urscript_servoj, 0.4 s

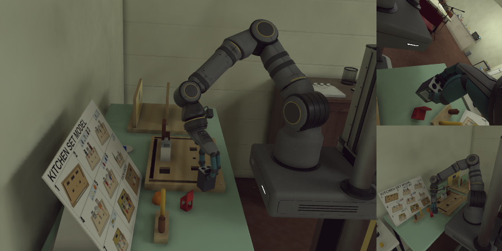R joints 63 48 77 121 -13 59 -99, 338 99 113, 0 0 -100, -51 86 0, 29, tips 13 19 104, 17 61 105, 3 61 105. Torso joints 541. Base. Camera 449 933 621, -6 -91 -41, -100 3 6
servoj([1.0956, 0.8334, 1.3466, 2.1081, -0.2204, 1.0321, -1.7255])
rq_move(163)
set_thumb([0.013, 0.019, 0.104])
set_index([0.017, 0.061, 0.105])
set_middle([0.003, 0.061, 0.105])
set_torso([0.541])
set_base([0.000, 0.000, 0.0000])

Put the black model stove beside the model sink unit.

servoj([1.2738, 0.7699, 1.3640, 2.1622, -0.1386, 0.8863, -1.6078])
rq_move(209)
set_thumb([0.014, 0.034, 0.101])
set_index([0.017, 0.051, 0.103])
set_middle([0.003, 0.057, 0.104])
